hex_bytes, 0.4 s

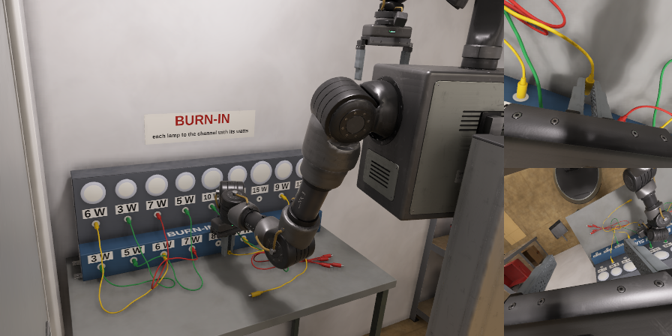R 330 78 1017, 0 100 0, -97 0 -23, 110. L -48 663 1118, -4 100 4, -78 0 -62, 11. Base. Camera 712, 2 32 95, 100 -5 0

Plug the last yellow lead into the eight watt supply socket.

80080080080080080000069D7C58388228039E7FFF800800800
